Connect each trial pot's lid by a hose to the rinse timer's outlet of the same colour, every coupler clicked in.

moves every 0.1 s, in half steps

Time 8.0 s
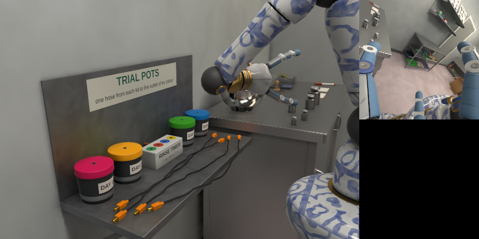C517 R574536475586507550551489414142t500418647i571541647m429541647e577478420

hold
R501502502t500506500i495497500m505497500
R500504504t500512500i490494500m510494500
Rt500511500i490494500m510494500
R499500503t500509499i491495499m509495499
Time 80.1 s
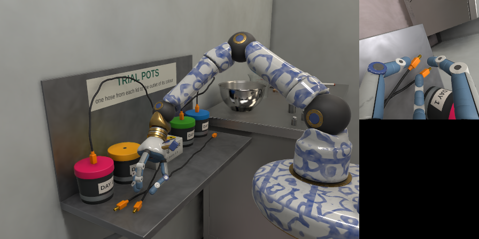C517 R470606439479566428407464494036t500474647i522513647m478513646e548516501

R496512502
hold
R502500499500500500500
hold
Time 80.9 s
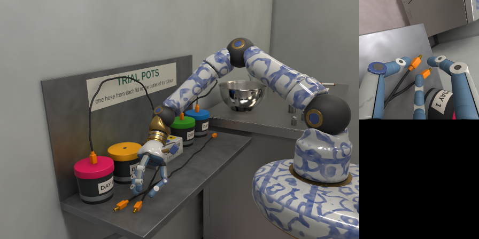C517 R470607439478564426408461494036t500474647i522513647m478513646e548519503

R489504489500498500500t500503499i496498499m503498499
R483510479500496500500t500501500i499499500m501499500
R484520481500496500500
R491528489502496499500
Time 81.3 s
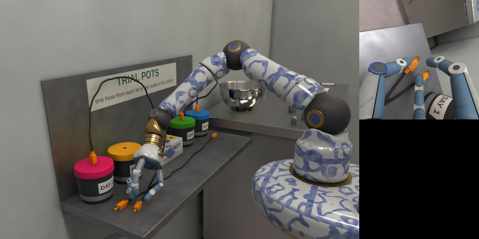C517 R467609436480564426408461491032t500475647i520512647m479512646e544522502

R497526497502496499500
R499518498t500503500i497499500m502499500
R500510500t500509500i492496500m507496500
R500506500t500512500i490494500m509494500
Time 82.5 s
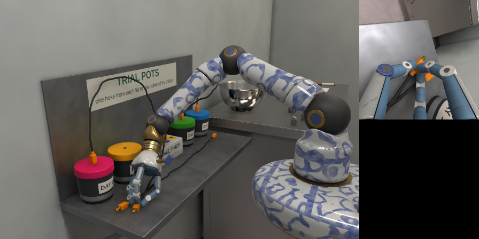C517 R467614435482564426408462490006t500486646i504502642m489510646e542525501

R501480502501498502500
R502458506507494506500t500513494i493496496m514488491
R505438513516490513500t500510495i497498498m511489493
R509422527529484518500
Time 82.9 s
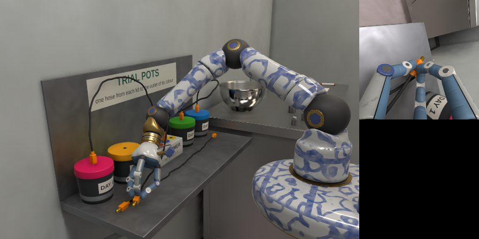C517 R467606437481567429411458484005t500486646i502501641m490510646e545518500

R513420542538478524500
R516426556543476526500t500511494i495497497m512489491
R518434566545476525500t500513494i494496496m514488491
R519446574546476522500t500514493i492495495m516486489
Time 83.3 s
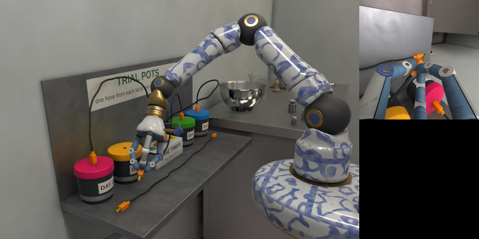C517 R470591448477582447424451457005t500486646i502501641m490510646e555499491

R519456579547476520500t500515492i491495494m517486488
R517464584546478518500
R517472586548478517500
R516480588549478515500t500513494i494497496m514488491
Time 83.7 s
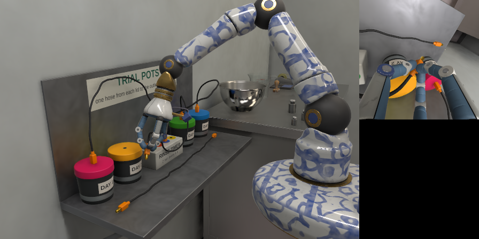C517 R474584466471592473440460431004t500486646i502501641m490510646e564488484

R513486590549476515500t500514492i492495494m516487489
R509494591550476512500t500515492i491495494m517486488
R506500590549476510500
R499508582551476508500
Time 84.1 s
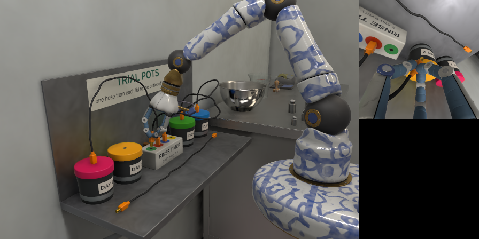C517 R475583486464593500456483412004t500487646i502501641m490510646e568483478

R493514574551474508500
R486518557550474506500
R484518541547474505500
R483516522540478503500
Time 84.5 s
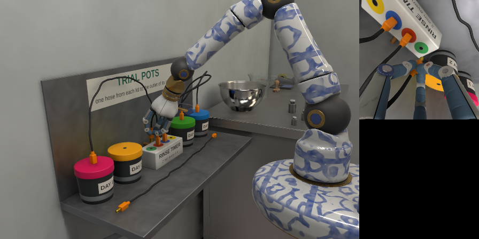C517 R473586500458587524474514404004t500487646i502501641m490510646e564482472

R487512510529484501500
R494506502515490500500
Rt500513493i494496496m515487490
Rt500511495i496498498m512489493
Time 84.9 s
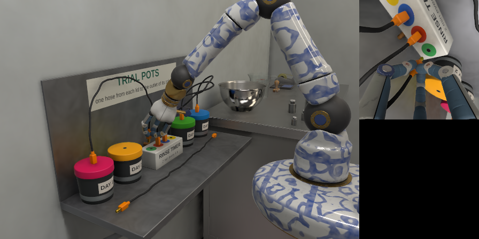C517 R471587501455583532482526405004t500487646i502501641m490510646e560482467

hold
Rm512489492
hold
R504508498499500498500t500510495i497498498m511489493
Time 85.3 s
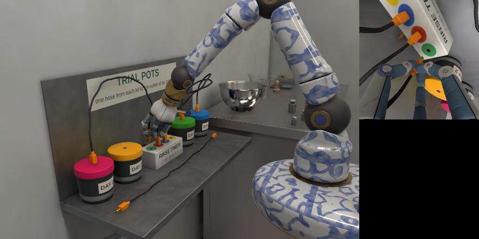C517 R471587501455583532482527405004t500486647i502501641m490510646e560482467

R508518499497500497500i498499498m510490493
R510524498496500495500
R506522500493500494500i498499499m509490494
R502518499m510489493
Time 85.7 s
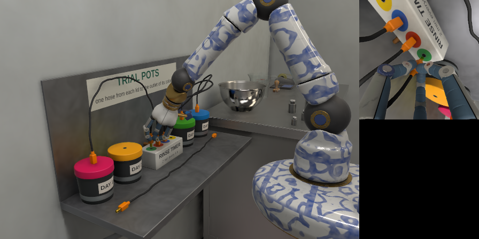C517 R473591501458586530483524405005t500486646i502501641m490511646e559484469

R498512501i496498498
R497510499
R497510499
R498512501
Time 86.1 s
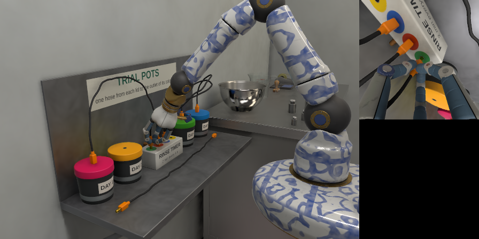C517 R473594501458586529483524404004t500486647i502501641m490510646e558485470

R500516500t500511494m511489492
R500512500t500513493i495497496m513488491e496506506
R500506500t500514493i493497496m515487490
Rt500516492i491496494m517486488
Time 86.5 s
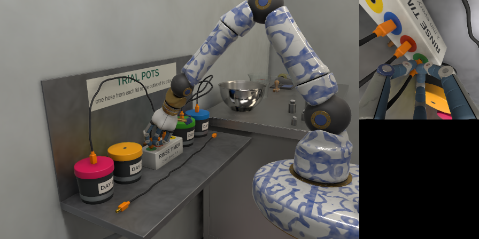C517 R473595501458586529483524404004t500486646i502501641m490510646e557485470

hold
Rt500514493i492496495m516487489
R498502501499500498500t500507497i496498498m507494496
R498500501498500496500t500499500i501500500m499500500
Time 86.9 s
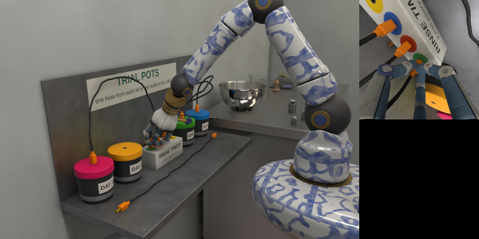C517 R473595501458586529483524404004t500486646i502501641m490510646e557485471

R498498501494500491500t500499500i501501500
R497496503490500485500t500498500i502501500m499500500
R497492503486502482500t500498499i503501500m498501499
R497486503485502480500t500497500i504502501m497502500
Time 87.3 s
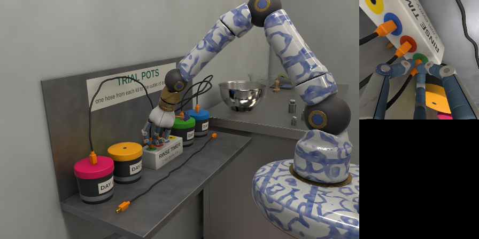C517 R472595501467591524484519403009t500483647i503502641m488512646e558488477

R496480502487500479500t500492500i512507503m491503500
R494480502487500477500i514508504m493501500
R491482506485500478500i512507504m495500500
R489486509485500480500t500501500i504503503m499498501
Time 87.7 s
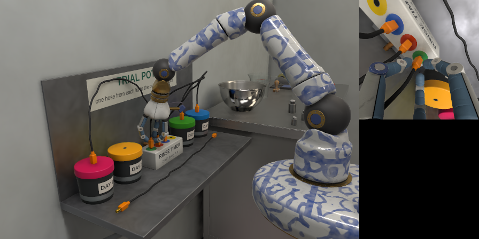C517 R472591501482597514486512402028t500476646i516509645m481513646e556493484

R489490509490500487500t500505500i499500502m502497501
R488496507m503497500
R491500504499500498500t500505500i496498500m505497500
Rt500505500i496497500m505497500
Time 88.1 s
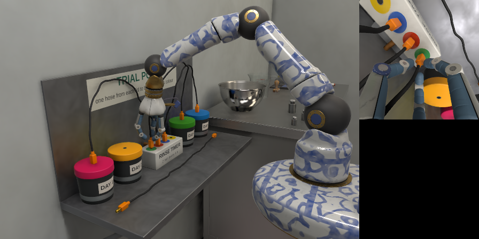C517 R470590503488599510487508401021t500482646i515509647m483510647e553497486

Rt500505500i496497500m504497500
Rt500505500i496498500m505497500
Rt500505500i495498500m505497500
R500502500t500505500i495498500m505497500
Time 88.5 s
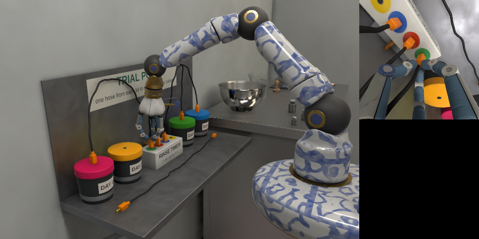C517 R470590503488599510487508401010t500487647i511506647m488507647e552497486

Rt500505500i495497500m505497500
Rt500500499i500500499m505497499
Rt500499499m505497499
Rt500511495i487492493m511494493
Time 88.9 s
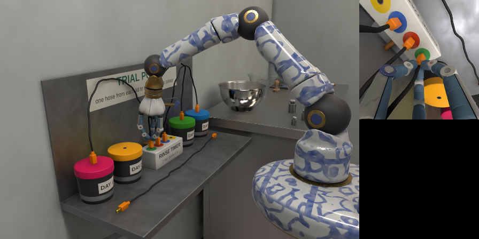C517 R470590502488599510487508401006t500488647i510506647m493504647e552497486

Rt500522488i474484481m524487481
Rt500531479i465479468m533481467
Rt500531478i464478465m535480465
Rt500527482i467480471m531482471
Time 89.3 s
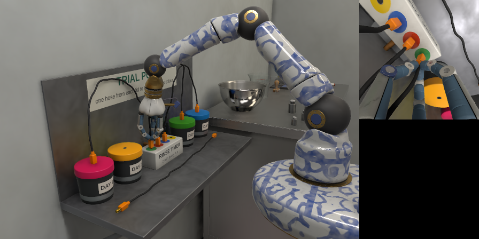C517 R470590503488599510487508401002t500490646i508505646m494504646e552497486

Rt500524486i471483477m527484477
Rt500520489i475486482m521487483
Rt500516492i479489487m514490489
R502506499t500512494i484491491m509493493
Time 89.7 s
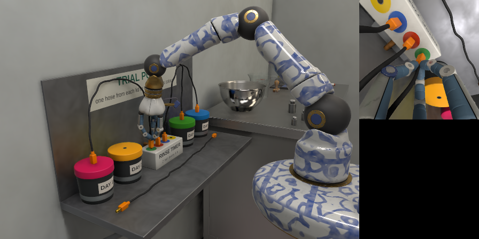C517 R470590503488599510487508401001t500490647i509505647m497504645e552497486

R503512497t500508497i490494495m504496497
R503520497t500507497i491495496m503496498
R502528499
R503526501
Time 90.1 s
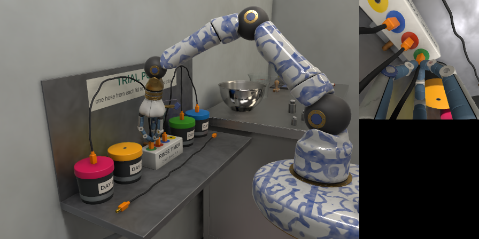C517 R470591502487599510487509401002t500489647i509505647m496505645e552497486

R503526501
R503526501t500509496i490494495m505494497
R503526503t500511495i489494494m507494496
R503520503i488493493m508494495
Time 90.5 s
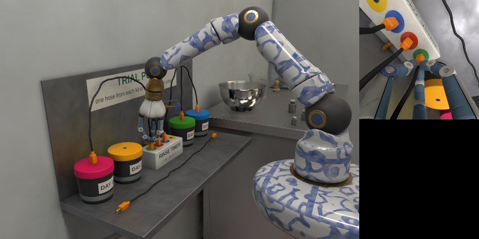C517 R470592502487599510487509401003t500488648i508504646m495504645e552497486

R502512504t500513494i487493493m509493495
R502504504t500514493i486492492m511493494
R503496503i485491491m511492493
R503496501t500515492i484491490m512491492
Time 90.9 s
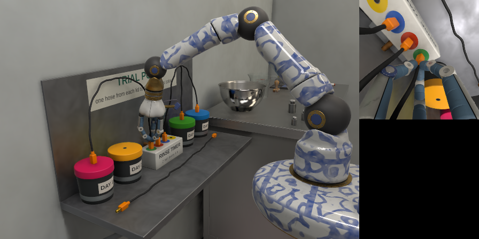C517 R470591502488599510487508401002t500488648i508505647m495504645e552497486

Rt500513494i487492492m510493494
Rt500509496i492495496m505496498
hold
Rm505496497
hold
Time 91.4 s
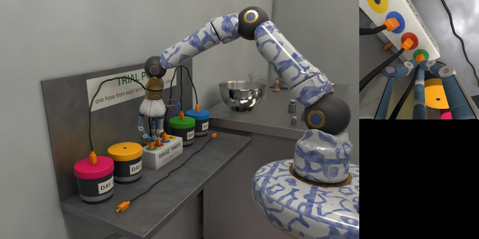C517 R470591502488599510487508401003t500488648i508505647m495504646e553497486

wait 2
R500500500t500508496i493495496m504496497
R500502500t500502497i499499497m498500499
Rt500492498i509505499m488505501
R500500500t500487499i514508500m483508501
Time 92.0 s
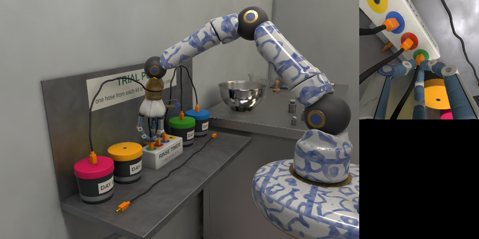C517 R470591502488599510487508401012t500484646i512507646m489507646e552497486

R500496500t500487500i514508501m485508501
R501494497t500491500
R509492494t500495500i503502500m497502500
R514490488i501500500
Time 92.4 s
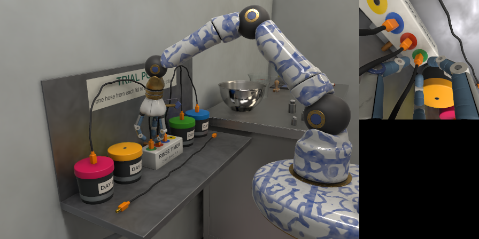C517 R471590501488599510487508401037t500472647i522513647m478513646e553496486

R523484476
R530480462498502501500
R534480445494510502500t500501500
R531484433488518503500t500502500
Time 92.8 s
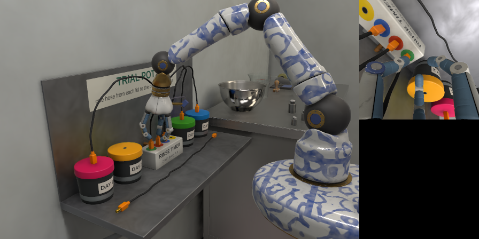C517 R477586492487599508482506402037t500472647i523513647m478513646e558490481

R519492425478530505500
R510500423471540508500t500502500
R499506423468544506500t500501500
R492510421465544505500
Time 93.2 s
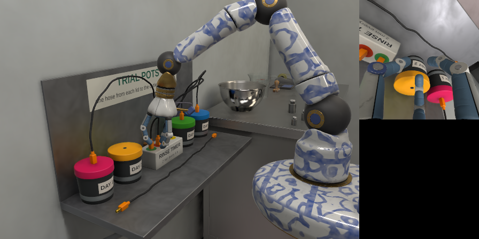C517 R479586476483598493456486411036t500474647i523513647m478513646e562486477

R484514422463542504500
R481516426461540505500
R477518427460540503500
R473520429460540501500
